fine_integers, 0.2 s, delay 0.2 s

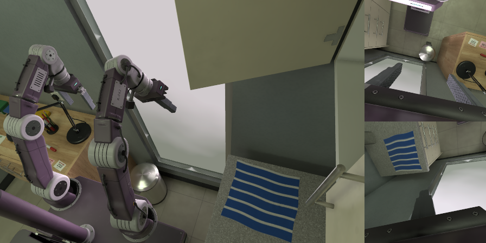R 436 -237 1379, 21 -41 -89, 2 91 -42, 0. L 389 187 1354, 0 0 -100, 0 100 0, 110. Camera -47 -559 2032, 52 32 -79, 34 -93 -15
43583,-23691,137890,-382,28602,-6283,0,38950,18731,135371,0,-31401,-17,11000

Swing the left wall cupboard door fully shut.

46281,-26363,144430,-334,26220,-9798,0,38931,18733,135376,1,-31407,-4,11000
